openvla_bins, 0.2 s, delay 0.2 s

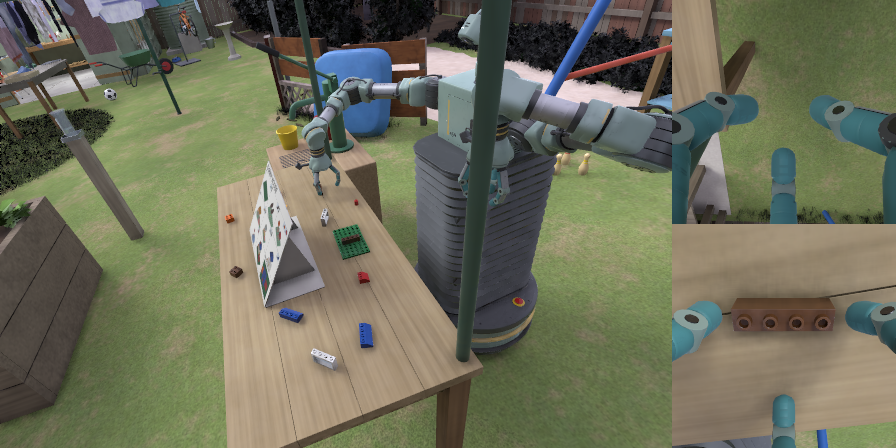R -48 -167 1524, 16 78 61, 38 -62 69, 89, tips 0 -53 147, 45 26 147, -45 26 147. L 354 -70 835, 16 78 60, 64 -54 54, 40, tips 0 28 147, 24 -14 147, -24 -14 147. Base. Camera 802, -16 -78 -60

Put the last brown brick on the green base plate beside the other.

128 128 128 128 128 128 156 128 130 128 126 127 128 129 127 128 128 128 128 128 128 128 71 128 128 128 128 128 128 128 128 128 128 128 128
